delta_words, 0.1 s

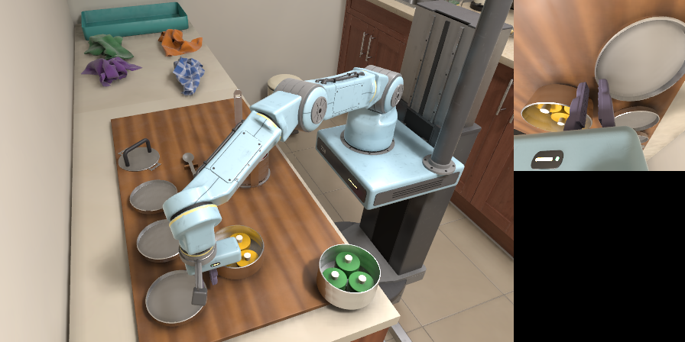R -111 655 466, 0 100 0, -94 0 -34, 16. Base. Camera 1544, 0 62 78, 100 0 0

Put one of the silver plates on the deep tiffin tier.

R right 2 down 13 away 1 B500500500
